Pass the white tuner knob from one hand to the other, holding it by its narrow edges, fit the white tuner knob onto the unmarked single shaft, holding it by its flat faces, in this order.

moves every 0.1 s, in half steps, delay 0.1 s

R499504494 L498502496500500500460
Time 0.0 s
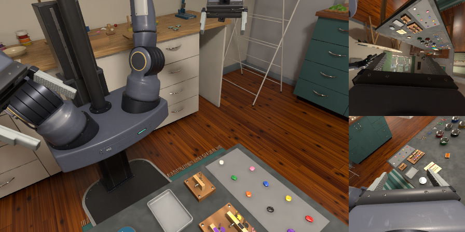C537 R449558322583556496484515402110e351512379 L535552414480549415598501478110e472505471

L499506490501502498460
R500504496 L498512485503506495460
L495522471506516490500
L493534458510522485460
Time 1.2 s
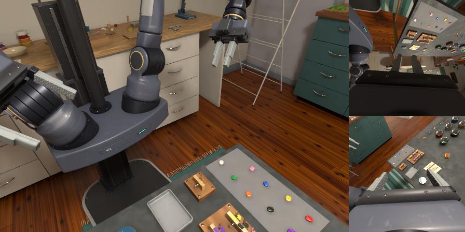C537 R449558322583556496484515402110e351512379 L531573392465573441572481434027e490505462

L496552450512532477500
L496554450512532477500
L495556452514532478500
L495556452514530478500
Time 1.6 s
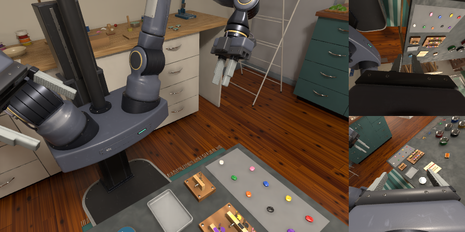C537 R449558322583556496484515402110e351512379 L530584382466583456552478417027e499505454

L495556455514530478500
L497556456514530478500
L498556458512532477500
L498560458512532477500
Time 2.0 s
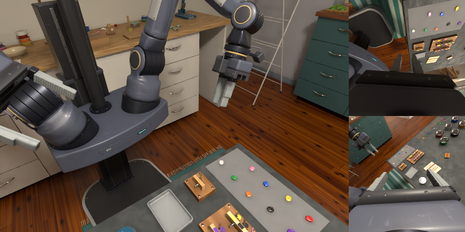C537 R449558322583556496484515402110e351512379 L529595373472592472528480406027e506507443

L498560461513530480500
L498560461513530480500
L500562462512532477500
L500564467512532477500
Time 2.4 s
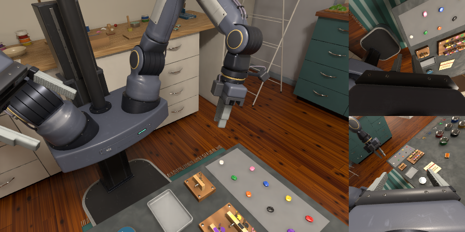C537 R449558321583556496484515402110e351512379 L529607366481597485504486401027e511510431

L502566471514532478500
L503566473514530478500
L503570476511528479500
L503576481509524482500
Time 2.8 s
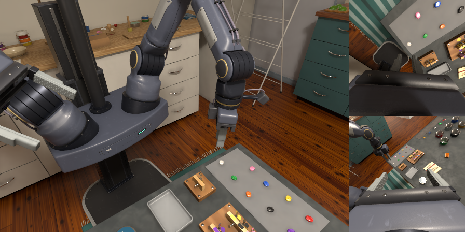C537 R449558321583556496484515402110e351512379 L529621361495600497481496402027e513515417

L501568487506516490500
L501554491503508495500
L502532494
L500516496501500498500
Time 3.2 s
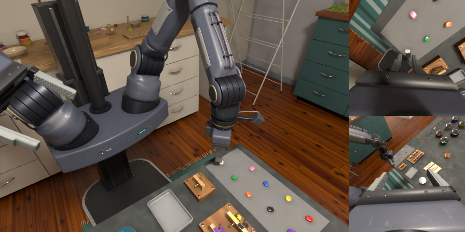C537 R449558322583556496484515402110e351512379 L530631359499600500473500404027e514519409

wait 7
L500504496
hold
L500504496
L500504496
